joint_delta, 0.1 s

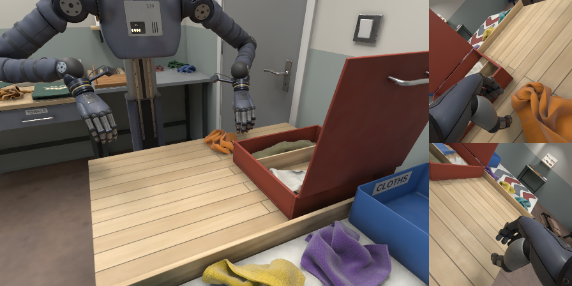R joints -6 58 -28 139 22 -58 42, 370 -189 951, 5 11 -99, 94 32 9, 28, tips 15 25 124, 21 68 126, 4 68 125, -13 69 121, -28 70 109. L joints -27 57 -9 130 26 -46 25, 356 274 892, 4 -1 -100, -94 33 -4, 49, tips 15 -15 124, 21 -78 125, 4 -79 125, -12 -79 122, -27 -81 109. Torso joints 808. Base. Camera 1165 -195 1304, -81 37 -46, 41 91 1

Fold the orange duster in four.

R500500500500500500500499t500500500m500500500r500500500l500500500 L500503500500504502498501t500501500i500500500m500500499r500500500l500500500 B500500500
